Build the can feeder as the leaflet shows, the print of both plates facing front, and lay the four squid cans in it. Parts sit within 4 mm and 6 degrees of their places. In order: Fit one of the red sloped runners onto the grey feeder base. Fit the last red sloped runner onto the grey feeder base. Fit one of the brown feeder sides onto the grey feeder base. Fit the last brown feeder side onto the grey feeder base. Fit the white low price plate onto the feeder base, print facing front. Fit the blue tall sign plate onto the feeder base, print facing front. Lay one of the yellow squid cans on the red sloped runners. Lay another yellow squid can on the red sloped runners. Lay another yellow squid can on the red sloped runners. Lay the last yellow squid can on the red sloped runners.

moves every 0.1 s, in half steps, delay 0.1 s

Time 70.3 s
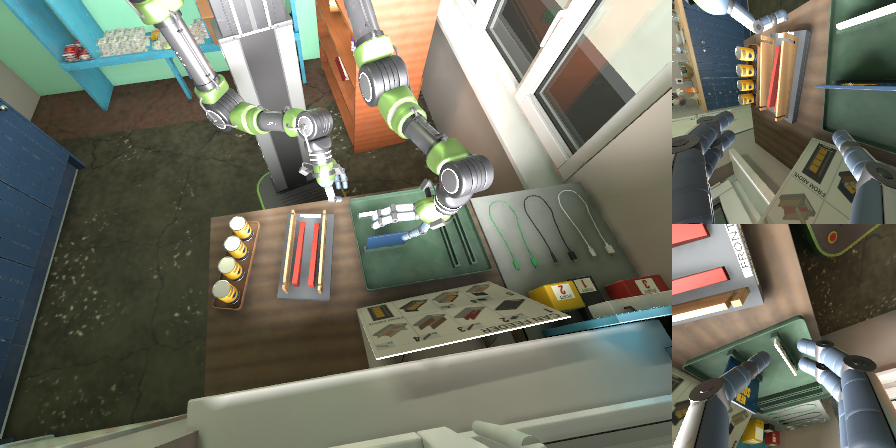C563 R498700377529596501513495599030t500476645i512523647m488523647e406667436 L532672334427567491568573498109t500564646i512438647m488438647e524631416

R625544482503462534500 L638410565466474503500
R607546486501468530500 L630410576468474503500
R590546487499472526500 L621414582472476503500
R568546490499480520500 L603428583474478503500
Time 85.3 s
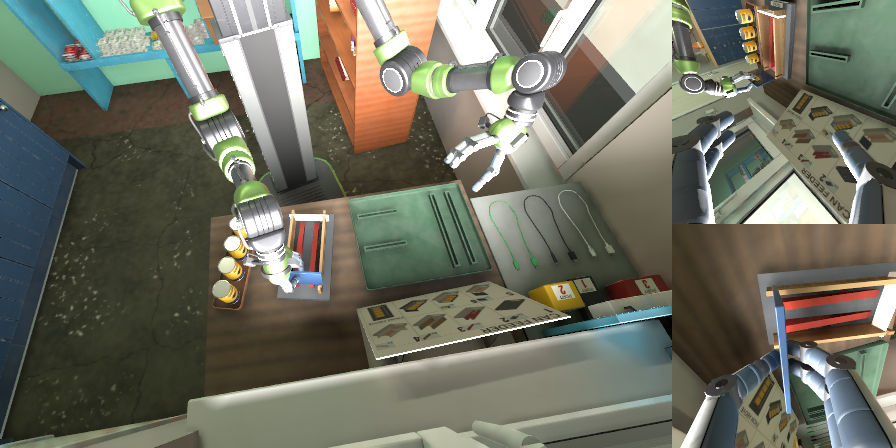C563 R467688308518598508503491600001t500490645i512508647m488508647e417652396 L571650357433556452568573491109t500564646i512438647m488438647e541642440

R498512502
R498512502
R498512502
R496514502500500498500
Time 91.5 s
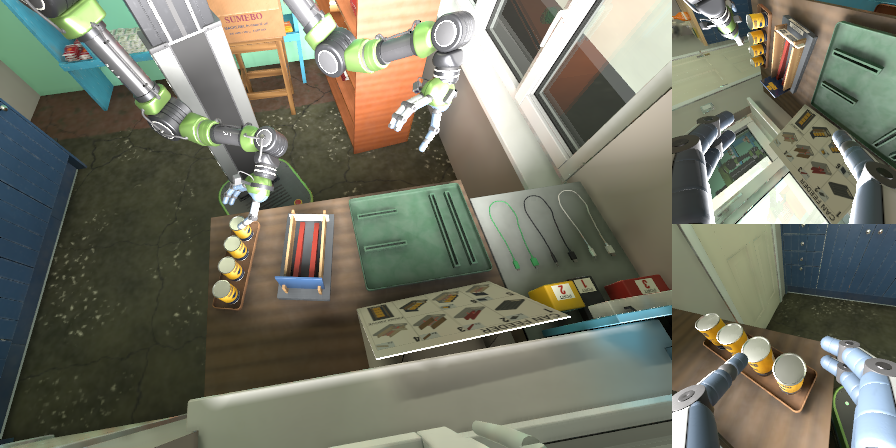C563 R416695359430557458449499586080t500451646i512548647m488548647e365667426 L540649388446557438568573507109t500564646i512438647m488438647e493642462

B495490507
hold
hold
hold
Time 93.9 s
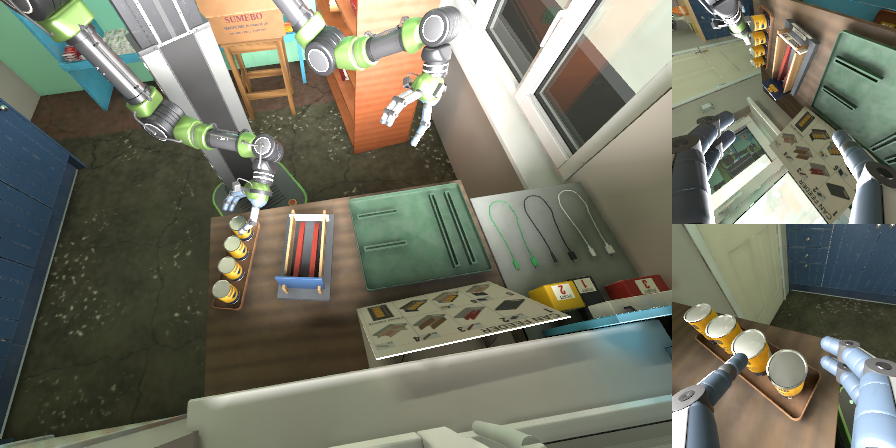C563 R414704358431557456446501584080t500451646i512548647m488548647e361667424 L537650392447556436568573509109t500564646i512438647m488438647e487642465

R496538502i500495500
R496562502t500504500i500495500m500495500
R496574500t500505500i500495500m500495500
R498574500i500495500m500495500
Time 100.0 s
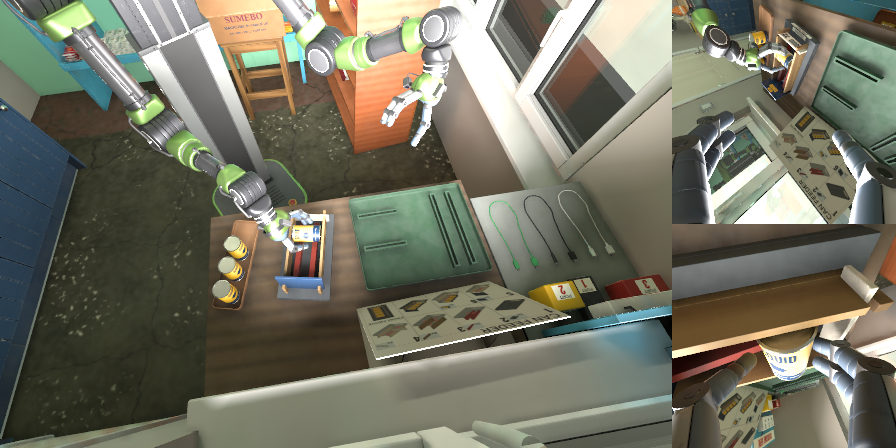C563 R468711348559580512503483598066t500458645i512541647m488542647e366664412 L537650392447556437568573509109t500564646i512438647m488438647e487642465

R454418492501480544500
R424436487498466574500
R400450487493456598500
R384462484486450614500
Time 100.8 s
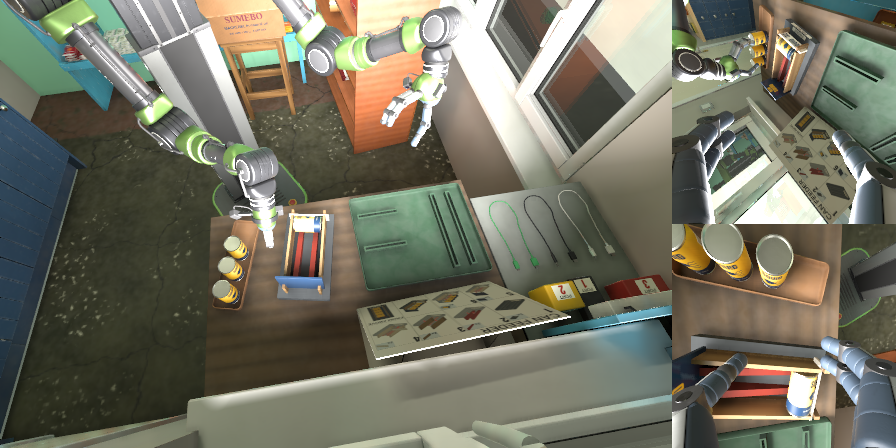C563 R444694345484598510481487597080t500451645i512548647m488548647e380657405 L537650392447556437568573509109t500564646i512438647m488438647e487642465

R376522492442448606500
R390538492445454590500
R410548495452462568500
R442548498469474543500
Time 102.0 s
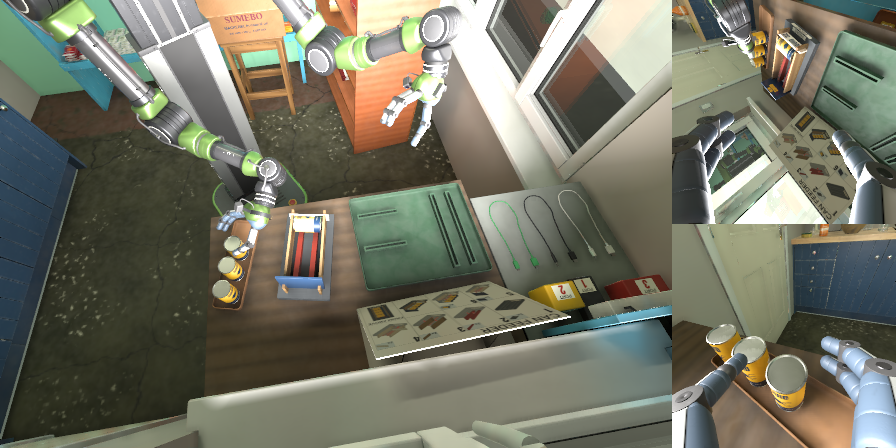C563 R413704341424543451446500584080t500451645i512548647m488548647e368664418 L537650392447556436568573509109t500564646i512438647m488438647e487642465

R500564500i500495500m500496500
R498576500t500505500i500495500m500496500
R498574500t500505500i500495500m500495500
R498564500t500505500i500495500
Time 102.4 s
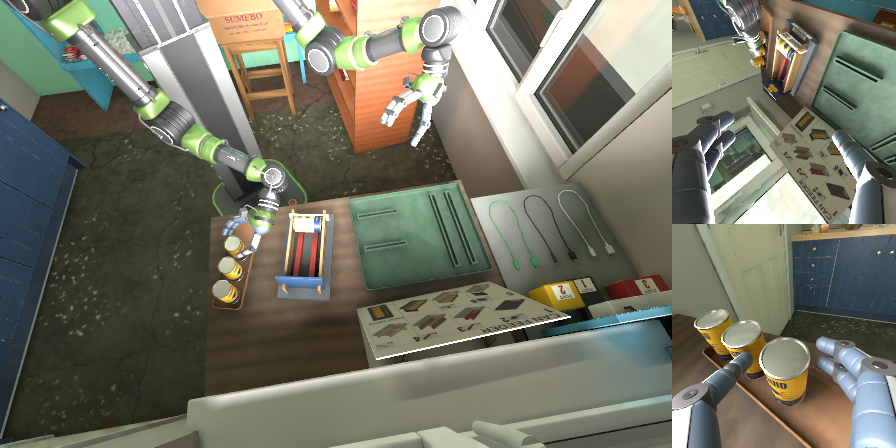C563 R413714341423542451446500584068t500458646i512542647m488543647e371663417 L537650392447556436568573509109t500564646i512438647m488438647e487642465

R498546502t500505500i500495500m500495500
R498528502t500505500i500495500m500495500
Rt500505500i500495500m500495500
Rt500505500i500495500m500495500
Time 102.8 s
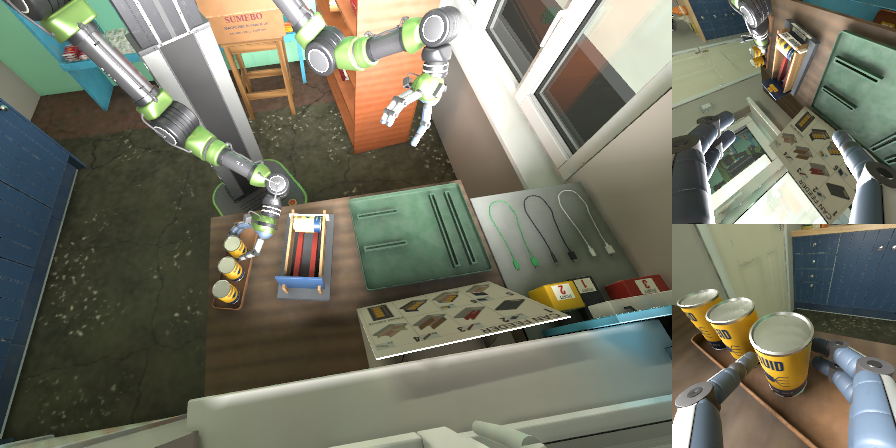C563 R413722341423542451446500584056t500464646i512537647m488538647e374662416 L537650392447556436568573509109t500564646i512438647m488438647e487642465

R498500500t500505500i500495500m500495500
Rt500506500i500495500m500495500
Rt500501500i500499500m500499500
Rt500509498i500493499m500494499
Rt500517495i500487497m500487497
R496498500t500523492i500482495m500482495
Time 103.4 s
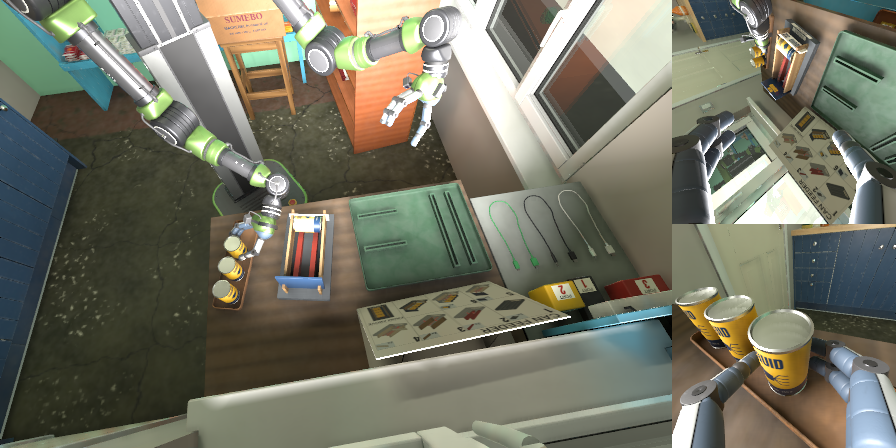C563 R413722341424542451446500584050t500467646i512534647m488534647e375662415 L537650392447556436568573509109t500564646i512438647m488438647e487642465

R496488500
R496474500t500522493i500481496m500482496
R498446502m500481496
R500420502502502498500
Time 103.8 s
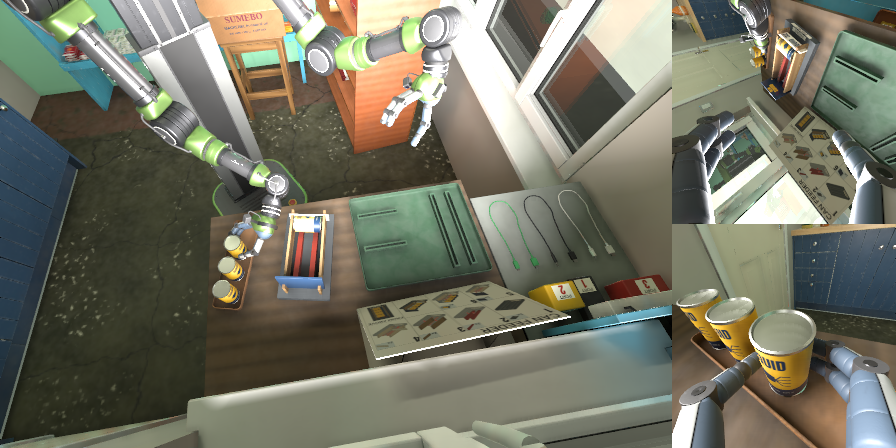C563 R413721341424542451446500584046t500470645i512533646m488533647e374662416 L537650392447556437568573509109t500564646i512438647m488438647e487642465

R514406498508506490500
R530404495517514479500
R562416490531528457500
R593426485544540433500
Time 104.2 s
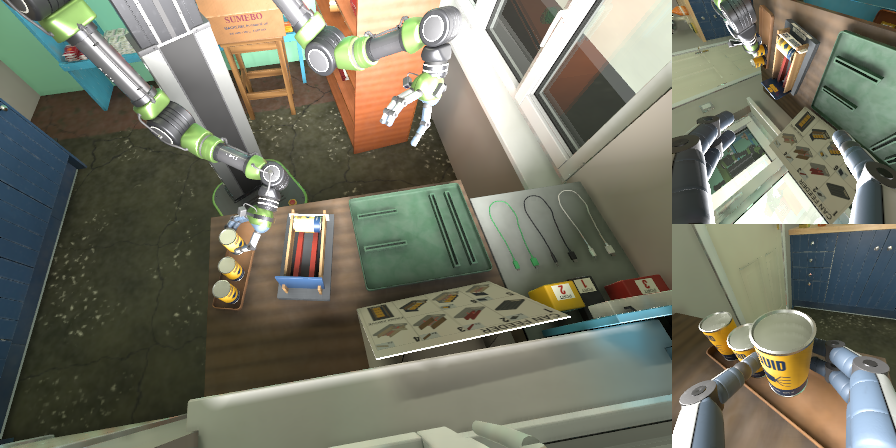C563 R415707341424548455449499586046t500470645i512533647m488533647e371663417 L537649392447556436568573509109t500564646i512438647m488438647e487642465

R617440480551548416500
R625452480551552404500
R627464482545554395500
R623474482538554391500
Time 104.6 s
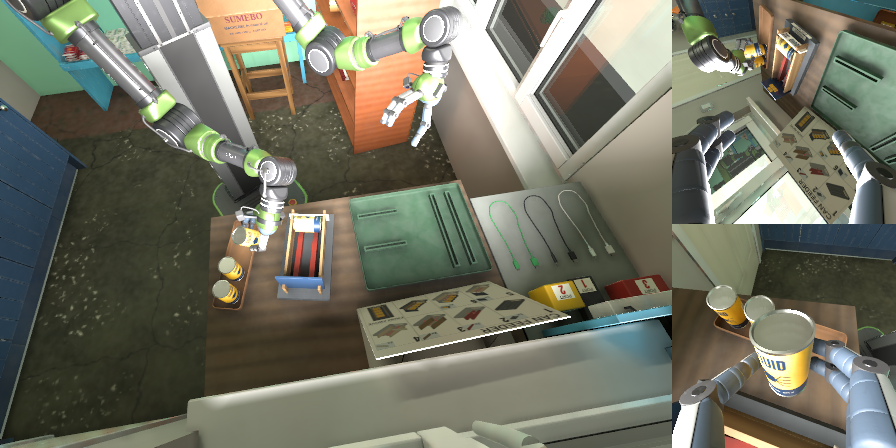C563 R433698339446583489470492595046t500470645i512533647m488533647e383656406 L537650392447556436568573509109t500564646i512438647m488438647e487642465

R621488484528554389500
R617502486520552393500
R600520491511546404500
R582532495507538422500
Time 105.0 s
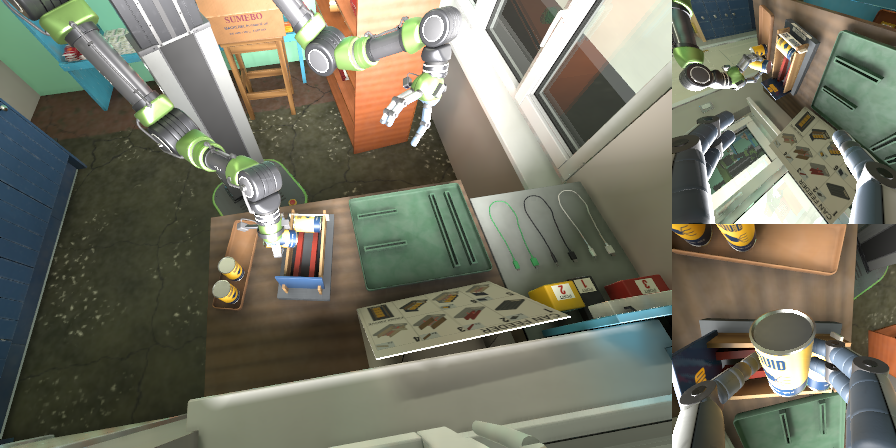C563 R455696337505599515493485599046t500470645i512533647m488533647e383653398 L537650392447556437568573509109t500564646i512438647m488438647e486643465

R550538498502526448500
R526534499
R508526500498506488500
R500514500
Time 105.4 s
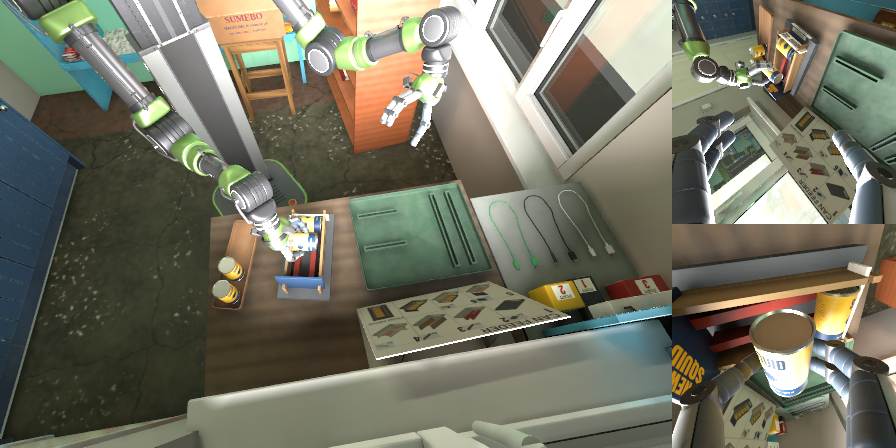C563 R467701336541590514504483598046t500470645i512533647m488533647e378656400 L537650392447556436568573509109t500564646i512438647m488438647e487642465

hold
R496502502
hold
hold
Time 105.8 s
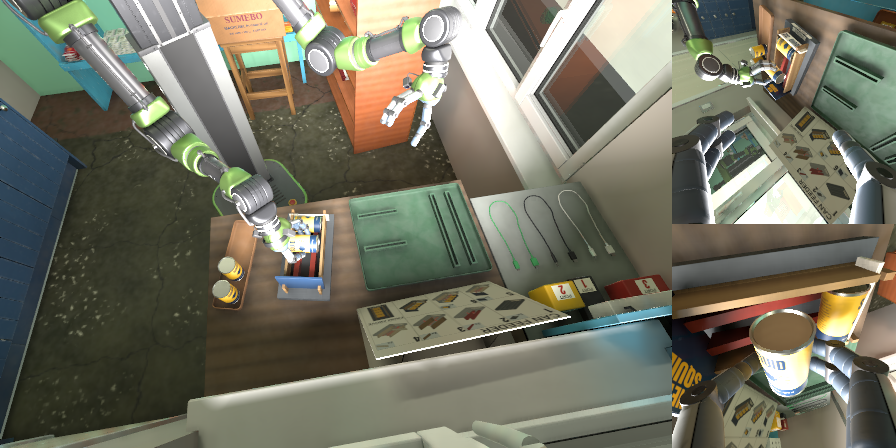C563 R467703336543589513505483598046t500470645i512533647m488533647e377657401 L537650392447556437568573509109t500564646i512438647m488438647e487642465

hold
R498504502
R498512502502498500500
R498526502
R498536500
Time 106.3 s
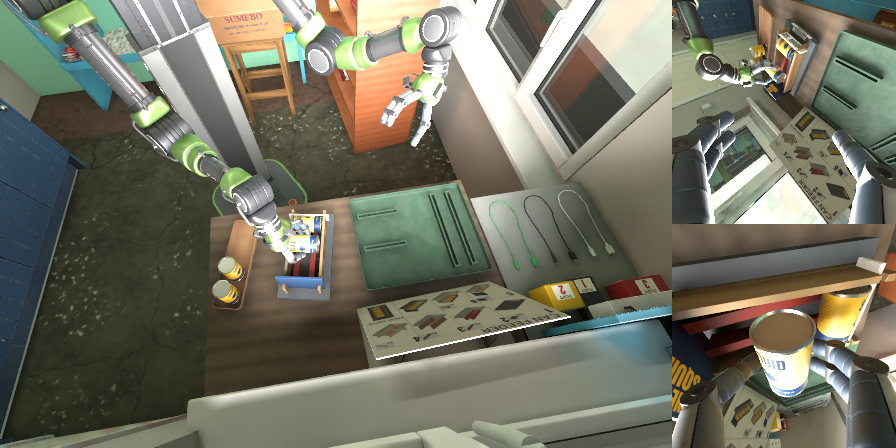C563 R467704336543589514504483598046t500470645i512533647m488533647e377657401 L537650392447556437568573509109t500564646i512438647m488438647e487642465

R496542500
R496542500
R496532502
R496520500
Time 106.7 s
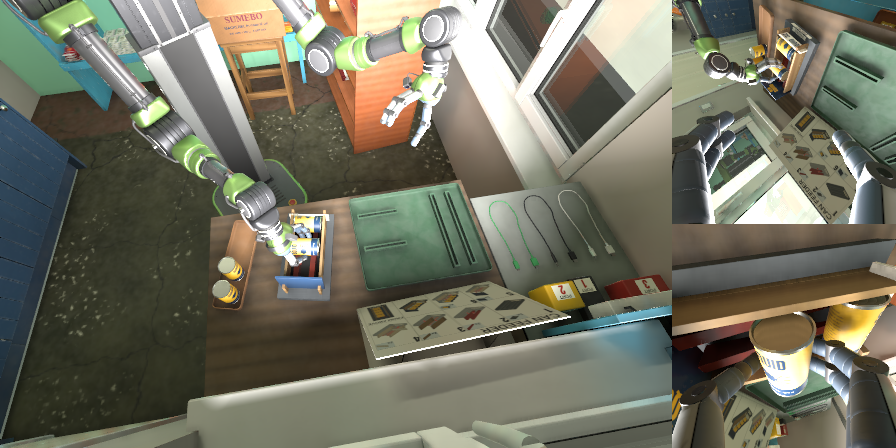C563 R468711336542589515504482598046t500470645i512533647m488533647e377657401 L537650392447556437568573509109t500564646i512438647m488438647e487642465

hold
hold
Rt500520495i500480495
hold
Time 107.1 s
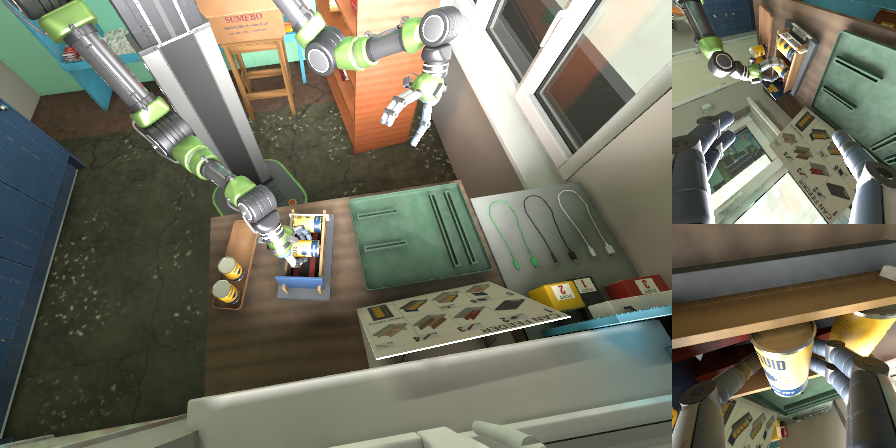C563 R467714336543589514504482598046t500470645i512533647m488533647e377657401 L537650392447556436568573509109t500564646i512438647m488438647e487642465

hold
R498500502t500511497i500490498m500490498
Rt500501500i500500501m500500501
Rt500499500i500502500m500502500
R498498502t500498500i500503500m500503500
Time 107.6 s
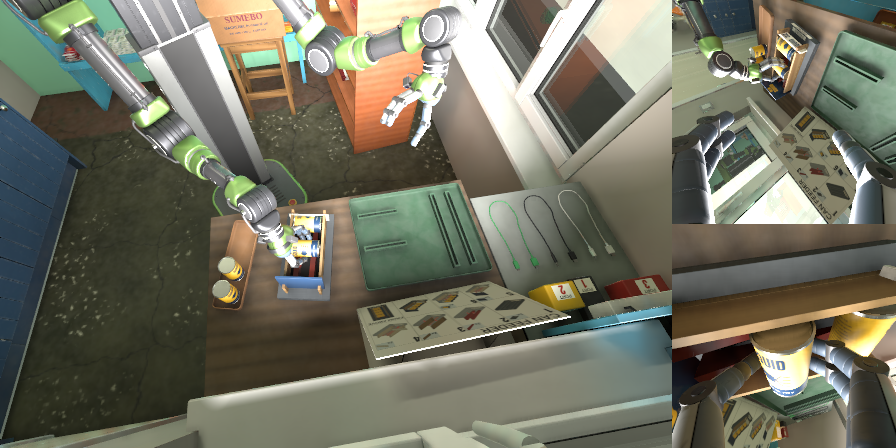C563 R467714336543589514504482598048t500469645i512534647m488534647e377657401 L537650392447556436568573509109t500564646i512438647m488438647e487642465

R498486502t500496500i500503500m500503500
R498468502t500490500i500507500m500507500
R498440502t500484501i500513500m500513500
R494418502498502498500t500487500m500510499
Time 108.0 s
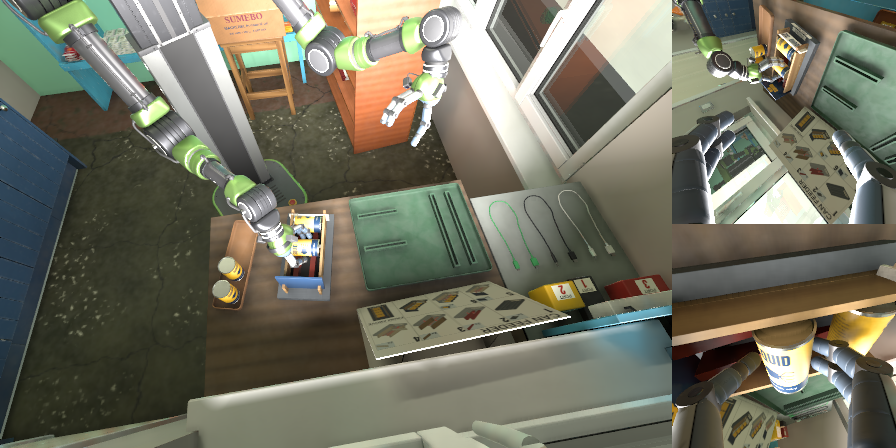C563 R468712336543589514504482598057t500464645i512538647m488539647e377657401 L537650392447556437568573509109t500564646i512438647m488438647e487642465

R476412497496516494500t500492500i500506499
R450422494494534486500m500502500
R410442487489562474500
R380456484481586465500
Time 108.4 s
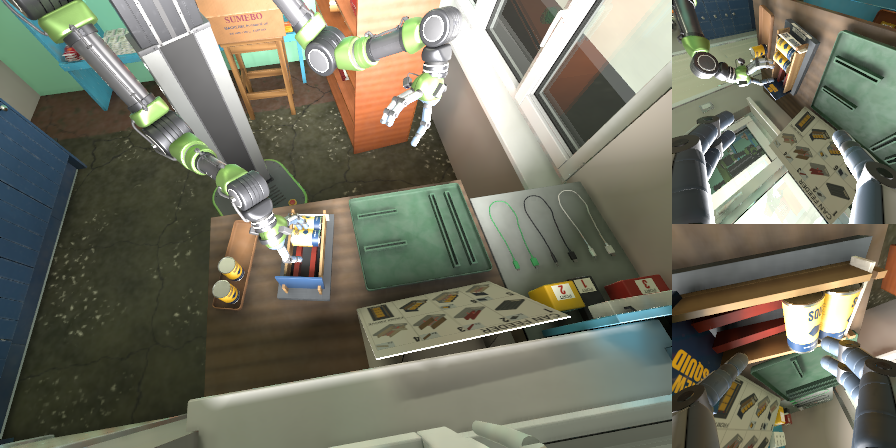C563 R465699336546588509511484598080t500451645i512548647m488548646e375658403 L537650392447556437568573509109t500564646i512438647m488438647e487642465

R361472481471602461500
R357482481465608463500
R359494481459610469500
R363504479455610476500
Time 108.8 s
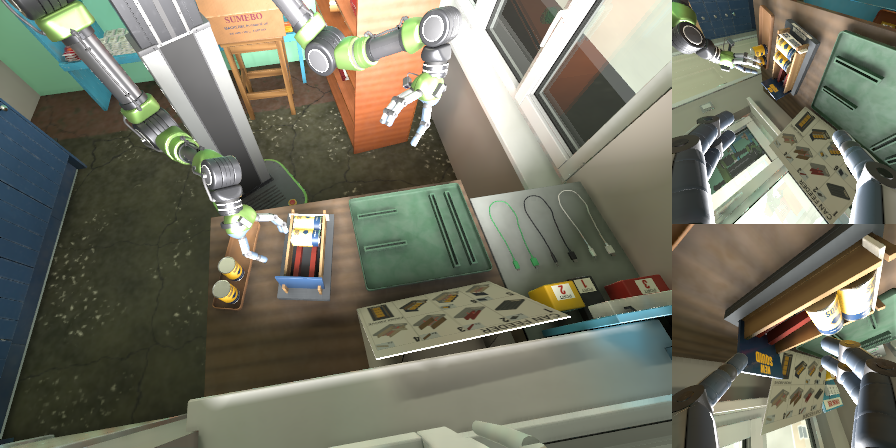C563 R448694332558578477550488586081t500451645i512548646m488549647e357667417 L537649392447556437568573509109t500564646i512438647m488438647e487642465

R365516478450608484500
R371526476448606490500
R389538480454590496500
R412548485462572501500
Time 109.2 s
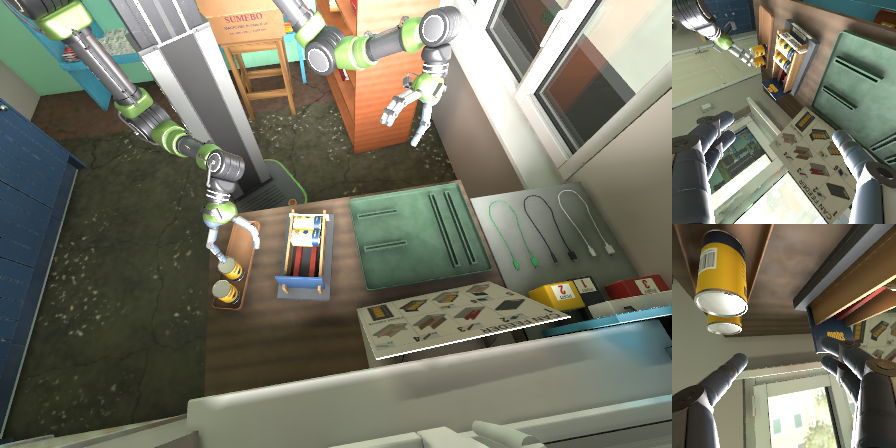C563 R422695327532557424593496536081t500451645i512548646m488549647e349668425 L537650392447556436568573509109t500564646i512438647m488438647e487642464

R446546492476544503500
R472538497
R488524500
R496514500
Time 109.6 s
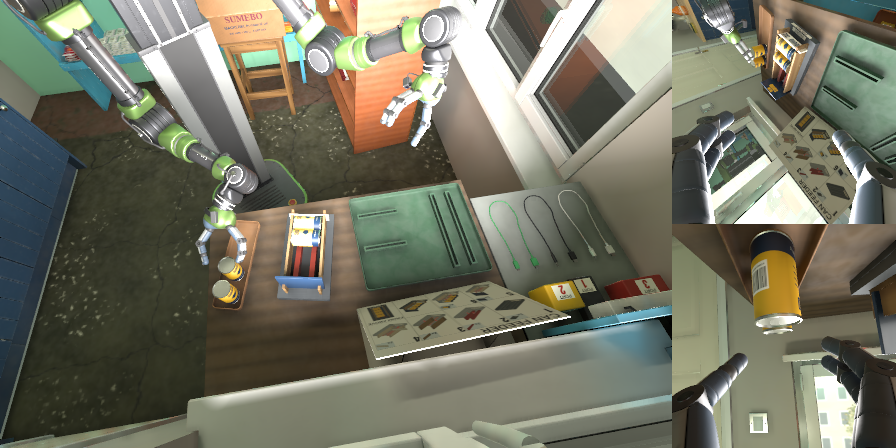C563 R410702324505542409600499505081t500451645i512548646m488549647e353668423 L537650392447556437568573509109t500564646i512438647m488438647e487642464

hold
hold
hold
hold
hold
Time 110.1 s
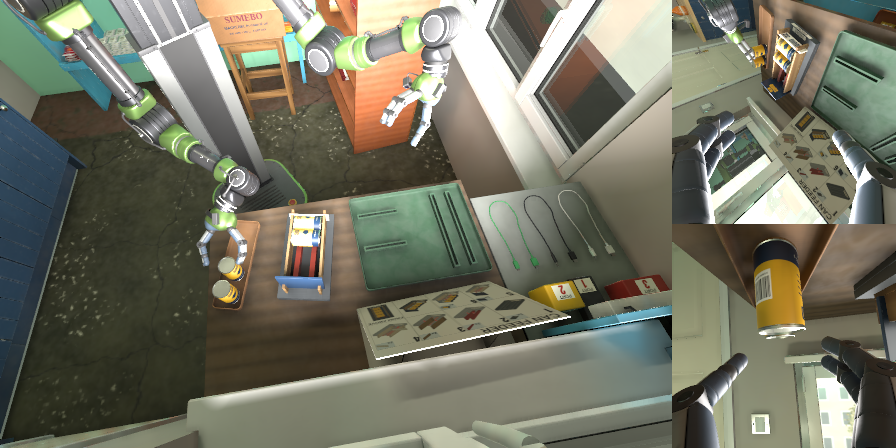C563 R410704324504542409600500505081t500451645i512548646m488549647e353668423 L537650392447556437568573509109t500564646i512438647m488438647e487642465

R496518502t500504500i500495500m500496500
R496538500t500505500
R496562500t500505500i500494500m500496500
R498574500500502500500t500505500i500495500m500496500
R498574502t500505500i500495500m500495500
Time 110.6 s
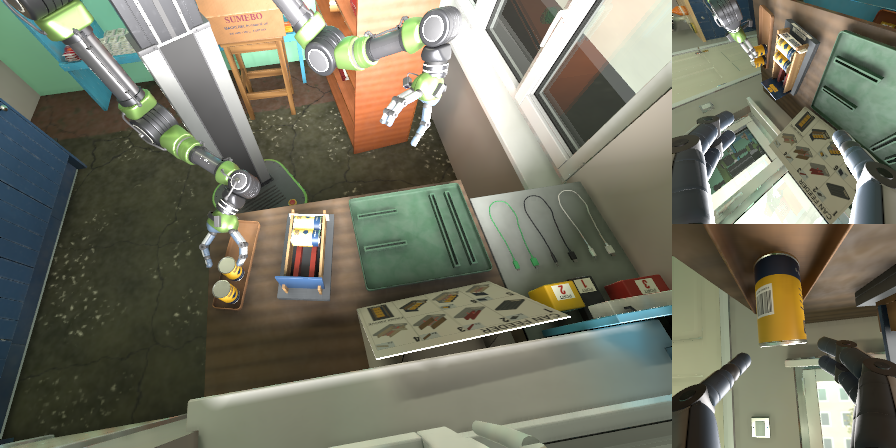C563 R410709324504542409600500505072t500455645i512544646m488545647e354668422 L537650392447556436568573509109t500564646i512438647m488438647e487642465

R498564502t500505500i500495500m500495500
R498544502t500505500i500495500m500495500
R496528502t500505500i500495500m500495500
Rt500505500i500495500m500495500
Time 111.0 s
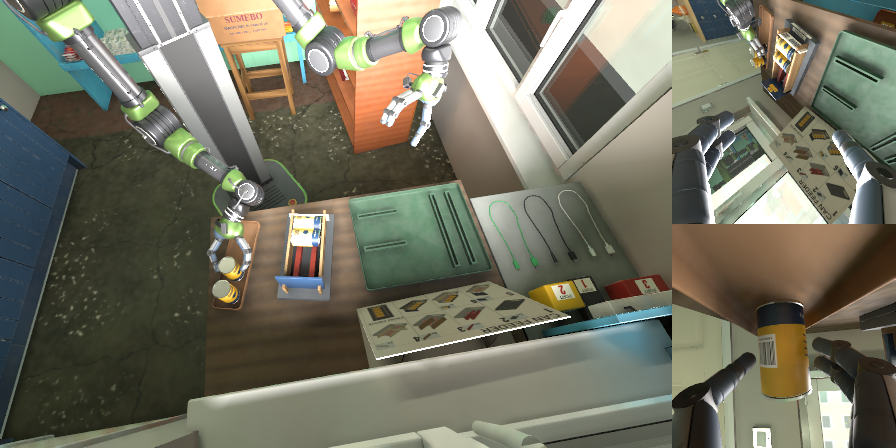C563 R410720324503542409600500504061t500461645i512538646m488540647e357667420 L537650392447556437568573509109t500564646i512438647m488438647e487642465

R498504500t500505500i500495500m500495500
Rt500505500i500495500m500495500
R498500500t500505500i500495500m500495500
Rt500499500i500501500m500494500
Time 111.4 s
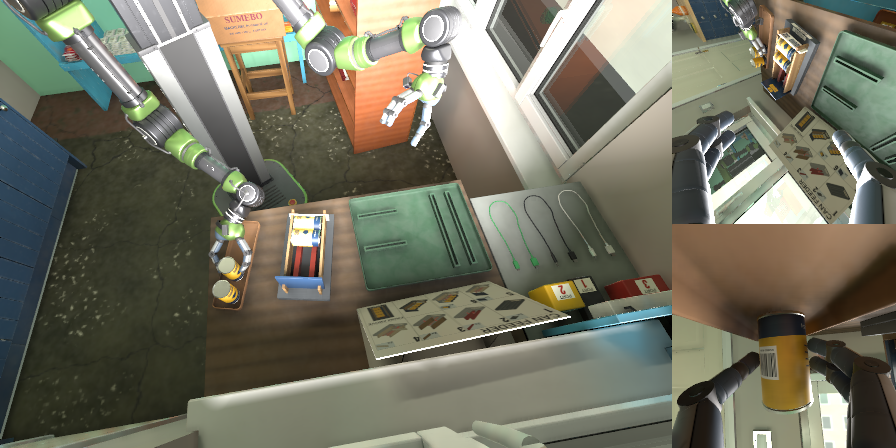C563 R410722324503542409600500504051t500466646i512534646m488535647e358667420 L537650392447556436568573509109t500564646i512438647m488438647e487642465

Rt500501500i500499500m500499500
Rt500510498i500493499m500494499
R498496500t500519495i500487497m500488497
R498484500t500524493i500482496m500483496
R500468500500500496500t500522493m500483495
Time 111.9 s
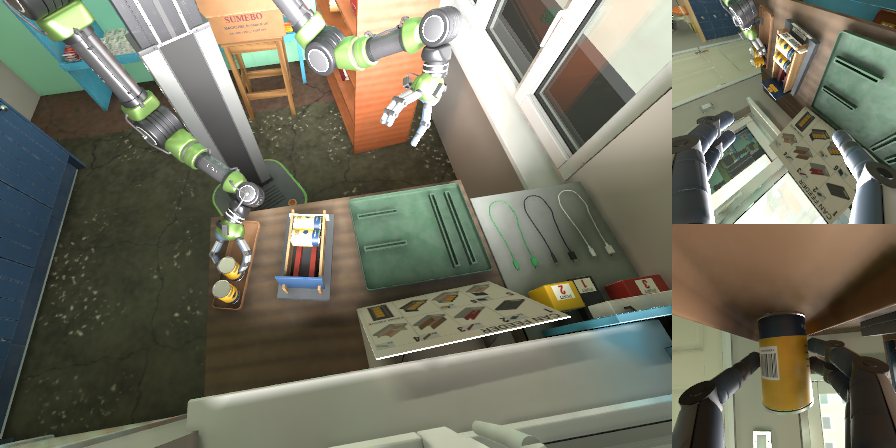C563 R410722324504542409600500504047t500468645i512533646m488532647e358667420 L537650392447556437568573509109t500564646i512438647m488438647e487642465

R506440496503506482500i500481496m500482496
R516420493505516460500
R534414489512528430500
R552420488519538405500
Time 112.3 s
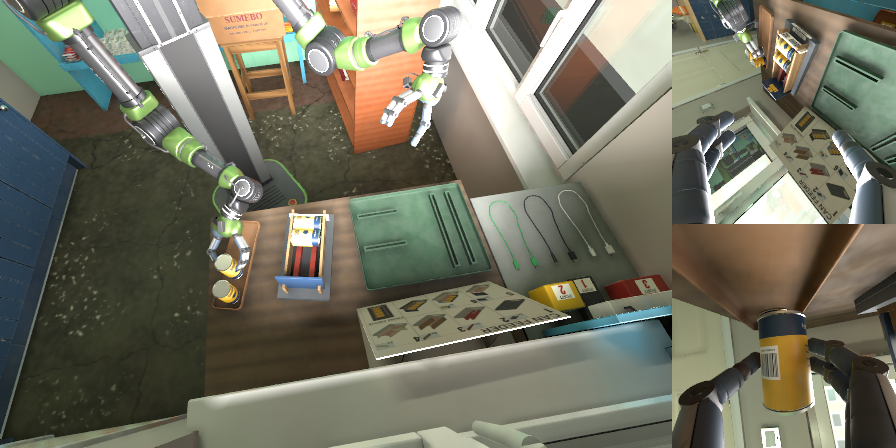C563 R412712323505544410599487499046t500469645i512532646m488532647e356667421 L537650392447556437568573509109t500564646i512438647m488438647e487642465

R572430490530544391500
R586440495538544389500
R600448499547540398500
R606454504557538406500
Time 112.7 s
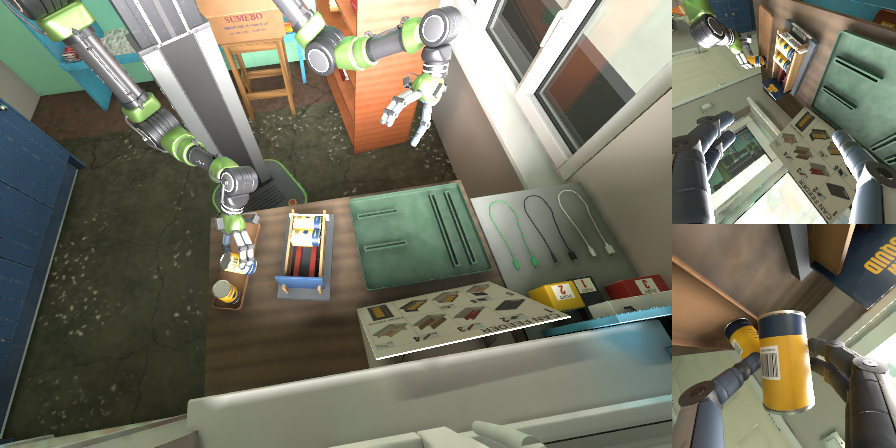C563 R422703322511552415577442474046t500469645i512532647m488532647e360666417 L537650392447556437568573509109t500564646i512438647m488438647e487642465

R614460506567536416500
R618466508574534426500
R620472506582534437500
R620480506588532445500
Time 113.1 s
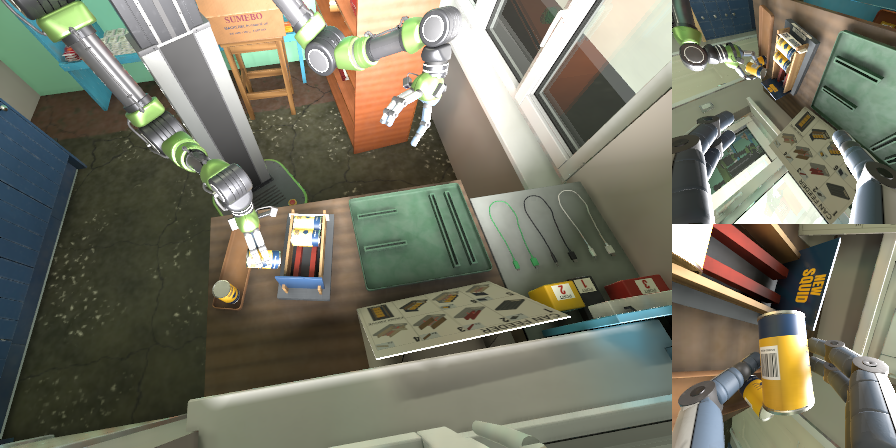C563 R443696324527573437528431433046t500469645i512532647m488532647e369661406 L537650392447556436568573509109t500564646i512438647m488438647e487642465

R612490504588530455500
R596502501583526465500
R570520500565520476500
R544534501545514485500
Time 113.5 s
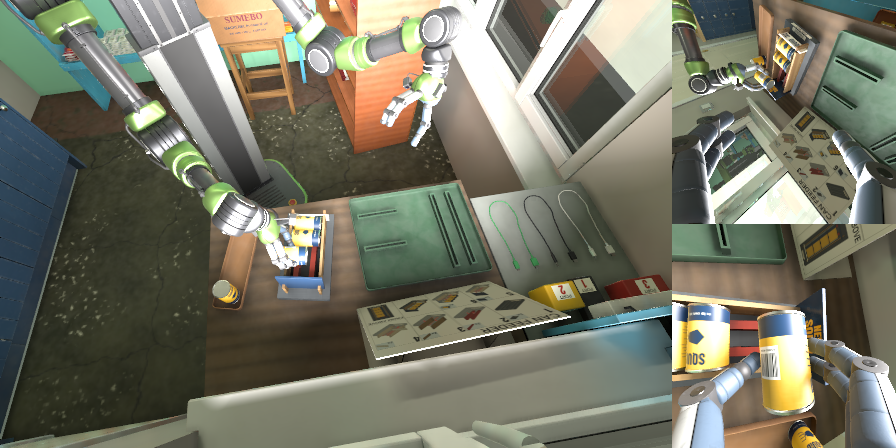C563 R462696325538588471501468405046t500469645i512532647m488532647e380650390 L537650392447556437568573509109t500564646i512438647m488438647e487642465

R520542503524508493500
R506538504
R500526504
R498514502
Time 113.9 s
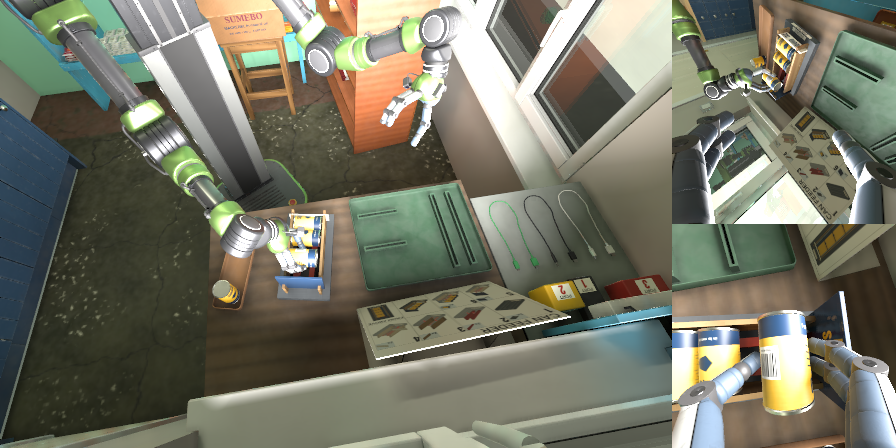C563 R467702325541589482495482402046t500469645i512532647m488532647e385643383 L537650392447556437568573509109t500564646i512438647m488438647e486643465

hold
hold
hold
hold
R496502502500500498500
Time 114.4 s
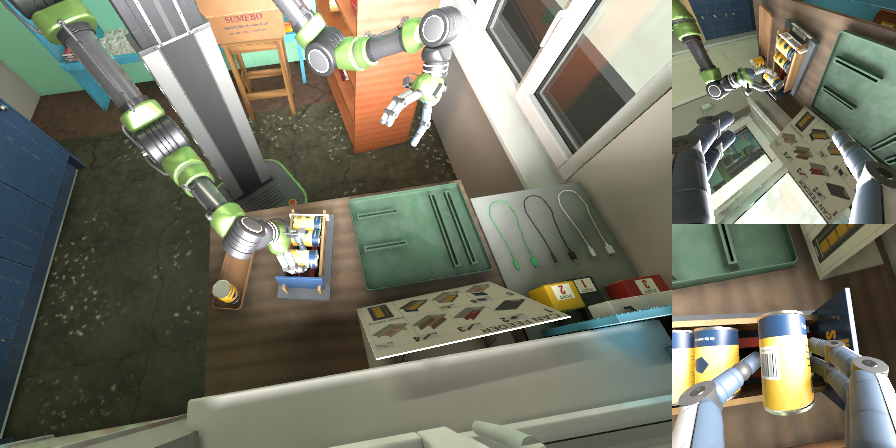C563 R467704325541589482496482402046t500469645i512532647m488532647e385643382 L537650392447556437568573509109t500564646i512438647m488438647e487643465

R496508502
R496520502500500496500
R496528502
R496534502
